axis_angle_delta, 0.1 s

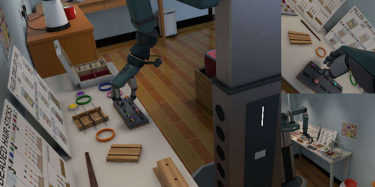R 9 436 83, 0 0 -100, -8 100 0, 16, tips 15 31 124, 24 62 125, 6 63 125. Base. Camera -920 614 615, 86 -21 -47, -31 -94 -14

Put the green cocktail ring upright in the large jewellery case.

position: 0.2 0.0 -0.4; rotation: -0.03 -0.02 -1.00 0.3; thumb: 0.0 0.0 0.0; index: 0.0 0.0 0.0; middle: 0.0 0.0 0.0
base: 0.0 0.0 0.0
